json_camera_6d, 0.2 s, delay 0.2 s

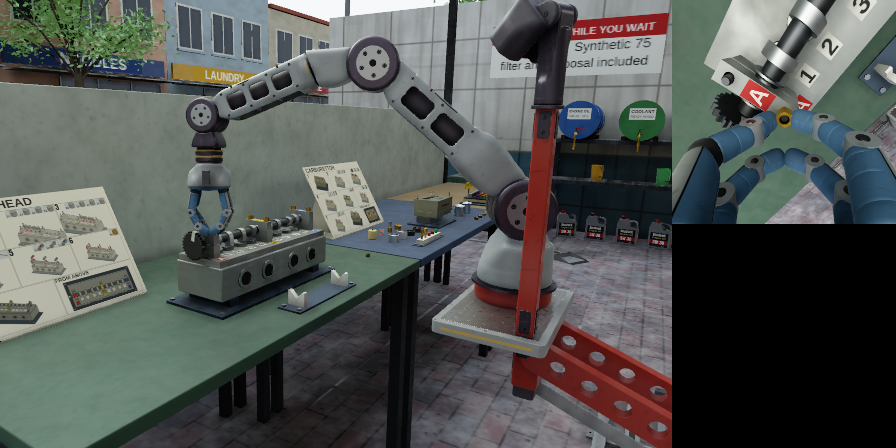R -284 12 1134, -1 99 13, 100 0 7, 9, tips 17 -12 147, 18 13 147, -18 7 144, -18 -6 144. Base. Camera 441, 2 -98 -20
{"arm": {"position": [-0.284, 0.012, 1.134], "rotation": [-0.072, -0.128, 0.989, 0.997, -0.001, 0.073], "gripper": 0.009, "thumb": [0.017, -0.012, 0.147], "index": [0.018, 0.013, 0.147], "middle": [-0.018, 0.007, 0.144], "ring": [-0.018, -0.006, 0.144]}, "base": [0.000, 0.000, 0.000]}

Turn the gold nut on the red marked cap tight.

{"arm": {"position": [-0.281, 0.012, 1.137], "rotation": [-0.246, -0.125, 0.961, 0.969, -0.036, 0.243], "gripper": 0.000, "thumb": [0.018, -0.008, 0.145], "index": [0.018, 0.008, 0.145], "middle": [-0.018, 0.005, 0.143], "ring": [-0.018, -0.004, 0.143]}, "base": [0.000, 0.000, 0.000]}
